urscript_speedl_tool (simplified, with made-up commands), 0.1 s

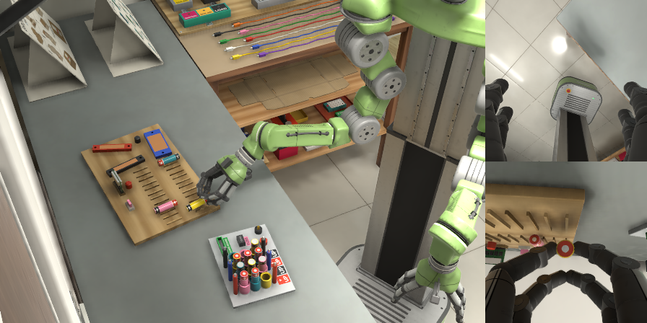R -124 1345 1245, -72 57 -39, 53 8 -85, 14, tips 19 -16 147, 18 15 147, -18 6 144, -18 -6 144. L 419 1254 820, 0 100 0, -93 0 36, 126, tips 18 74 147, 18 -74 147, -18 -74 147, -18 74 147. Base. Camera 1415, -1 70 72, 100 1 0

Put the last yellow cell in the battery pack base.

right: speedl(in_tool([-0.229, 0.115, 0.077, 0.11, 0.35, -1.11]), a=5)
right: rq_move(254)
right: set_thumb([0.000, 0.000, 0.000])
right: set_index([0.000, 0.000, 0.000])
right: set_middle([0.000, 0.000, 0.000])
right: set_ring([0.000, -0.009, 0.001])
left: speedl(in_tool([0.000, 0.000, 0.000, 0.00, 0.00, 0.00]), a=5)
left: rq_move(0)
left: set_thumb([0.000, 0.000, 0.000])
left: set_index([0.000, 0.000, 0.000])
left: set_middle([0.000, 0.000, 0.000])
left: set_ring([0.000, 0.000, 0.000])
set_base([0.000, 0.000, 0.00])
